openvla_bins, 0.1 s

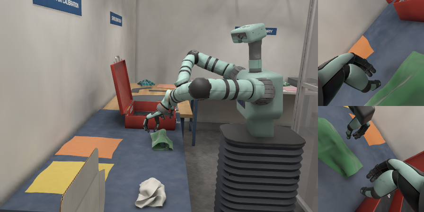R 46 62 1627, 4 97 24, -98 9 -20, 24, tips 13 21 104, 18 58 105, 3 58 105. L -38 124 1486, -4 97 23, 100 4 -2, 19, tips 13 -24 104, 18 -55 105, 4 -55 105. Base. Camera 528, 4 -97 -23

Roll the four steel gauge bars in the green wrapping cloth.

128 128 128 128 128 128 77 128 128 128 128 128 128 128 128 128 130 128 128 128 128 128 74 128 129 128 128 127 128 128 127 128 128 128 128
